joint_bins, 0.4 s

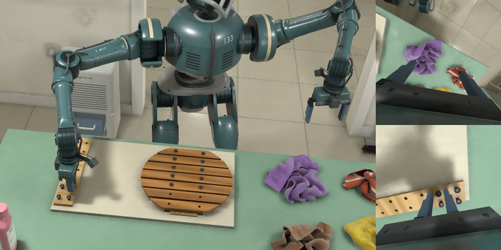R joints 98 69 -113 72 -82 77 -74, 470 -523 832, 0 0 -100, 97 -25 0, 27. L joints -30 129 32 100 122 -80 28, 438 338 1018, 0 0 -100, 0 100 0, 110. Torso joints 323. Base. Camera 1766 -457 2218, -73 18 -66, 18 98 6

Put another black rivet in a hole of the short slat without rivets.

127 128 128 128 128 127 128 16 128 128 128 128 128 128 128 255 128 128 128 128
